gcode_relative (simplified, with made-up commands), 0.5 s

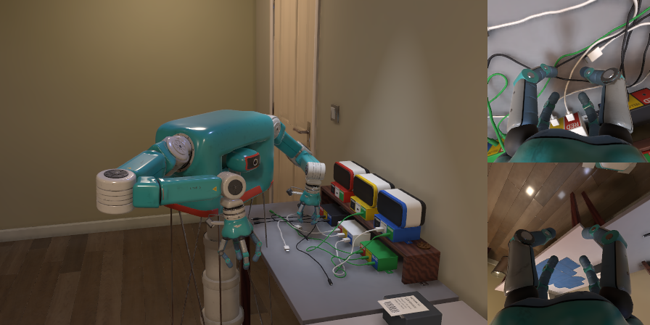R 348 -332 215, 16 2 -99, 62 78 12, 55, tips 0 -34 123, 34 0 123, 0 34 123, -34 0 123. L 192 334 72, -15 2 -99, -94 29 15, 49, tips 0 31 123, 31 0 123, 0 -31 123, -32 0 123. Base. Camera 1029 -1261 816, -56 78 -27, 81 58 -1

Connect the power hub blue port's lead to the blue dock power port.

T1 G91 G1 X0.3 Y0.0 Z-0.1
T2 G91 G1 X77.7 Y-88.0 Z0.2 A0.7 B-5.9 C-26.2 S48.3
